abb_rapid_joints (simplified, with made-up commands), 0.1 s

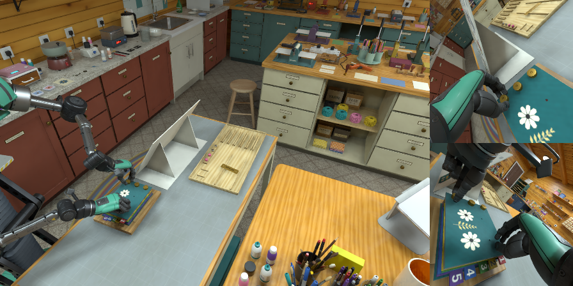R joints 28 14 -49 85 23 -31 5, 519 76 81, 32 28 -91, 66 62 42, 2, tips 15 39 124, 23 56 126, 6 56 126, -10 40 66, -21 39 60. L joints 50 42 -73 97 26 -101 118, 469 234 79, 1 2 -100, -40 -92 -2, 13, tips 16 -33 125, 24 -60 126, 6 -61 125, -10 -41 57, -22 -41 52. Torso joints 352. Base. Camera 988 -568 977, -12 78 -61, 99 17 1
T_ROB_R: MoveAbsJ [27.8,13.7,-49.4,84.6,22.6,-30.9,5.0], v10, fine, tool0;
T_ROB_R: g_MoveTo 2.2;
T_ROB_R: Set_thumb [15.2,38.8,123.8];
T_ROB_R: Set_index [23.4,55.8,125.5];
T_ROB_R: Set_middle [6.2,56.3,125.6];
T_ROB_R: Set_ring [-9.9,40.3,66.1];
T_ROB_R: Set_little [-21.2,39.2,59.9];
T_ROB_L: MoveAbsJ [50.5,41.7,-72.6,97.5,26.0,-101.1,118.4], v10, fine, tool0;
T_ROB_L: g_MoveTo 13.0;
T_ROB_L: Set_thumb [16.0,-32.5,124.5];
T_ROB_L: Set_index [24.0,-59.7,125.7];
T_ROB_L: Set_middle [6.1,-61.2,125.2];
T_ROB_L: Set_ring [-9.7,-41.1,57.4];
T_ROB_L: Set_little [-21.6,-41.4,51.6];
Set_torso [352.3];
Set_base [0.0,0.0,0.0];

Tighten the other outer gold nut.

T_ROB_R: MoveAbsJ [27.8,13.6,-49.6,83.5,22.7,-30.5,4.8], v60, fine, tool0;
T_ROB_R: g_MoveTo 14.8;
T_ROB_R: Set_thumb [14.9,26.3,126.6];
T_ROB_R: Set_index [23.4,55.1,125.5];
T_ROB_R: Set_middle [6.2,55.5,125.5];
T_ROB_R: Set_ring [-10.0,40.6,65.7];
T_ROB_R: Set_little [-21.3,39.3,59.5];
T_ROB_L: MoveAbsJ [50.8,51.7,-76.6,105.8,23.1,-82.6,99.6], v400, fine, tool0;
T_ROB_L: g_MoveTo 0.3;
T_ROB_L: Set_thumb [15.7,-43.4,121.5];
T_ROB_L: Set_index [23.1,-55.6,124.1];
T_ROB_L: Set_middle [6.1,-56.8,124.0];
T_ROB_L: Set_ring [-10.3,-42.1,56.4];
T_ROB_L: Set_little [-21.3,-41.5,51.4];
